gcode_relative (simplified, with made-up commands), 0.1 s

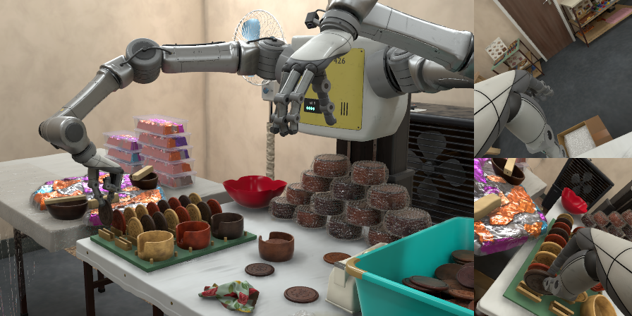R 601 -390 117, 1 0 -100, -100 8 -1, 0, tips 17 40 134, 18 58 135, 7 49 68, -11 46 61. L 698 363 425, 0 0 -100, -100 0 0, 104, tips 9 10 133, 25 -112 135, 6 -113 135, -11 -113 131. Base. Camera 1422 922 560, -70 -69 -21, -70 71 0

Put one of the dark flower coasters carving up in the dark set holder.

T1 G91 G1 X-8.8 Y5.0 Z15.1 A-0.3 B-3.5 C0.0 S0.6
